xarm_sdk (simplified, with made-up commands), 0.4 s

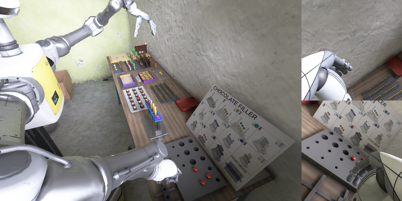R 500 -435 81, 1 0 -100, 100 -1 1, 35, tips 14 25 134, 26 76 135, 6 77 136, -11 43 71. L 656 249 473, 0 0 -100, -100 0 0, 104, tips 9 10 133, 25 -112 135, 6 -113 135, -11 -113 131. Base. Camera 371 -698 697, 24 76 -60, 94 -33 -4
right.set_servo_cartesian([500.4, -434.8, 81.4, 179.4, 0.0, 89.3])
right.set_gripper_position(290)
right.move_thumb(14.3, 24.9, 134.2)
right.move_index(25.9, 76.3, 135.3)
right.move_middle(6.4, 76.8, 135.6)
right.move_ring(-11.0, 43.4, 70.8)
left.set_servo_cartesian([655.8, 248.7, 473.3, 179.9, 0.0, -90.0])
left.set_gripper_position(850)
left.move_thumb(8.8, 9.9, 133.1)
left.move_index(24.9, -112.5, 134.8)
left.move_middle(6.5, -112.5, 135.3)
left.move_ring(-11.4, -113.3, 131.3)
base.move(0.0, 0.0, 0.0)

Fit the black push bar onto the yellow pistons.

right.set_servo_cartesian([491.3, -483.5, 47.4, 179.8, 0.1, 90.1])
right.set_gripper_position(292)
right.move_thumb(14.5, 25.2, 134.2)
right.move_index(25.9, 76.1, 135.3)
right.move_ring(-11.1, 43.7, 70.5)
left.set_servo_cartesian([656.0, 248.7, 472.6, 179.8, 0.0, -90.0])
base.move(0.0, 0.1, 0.0)
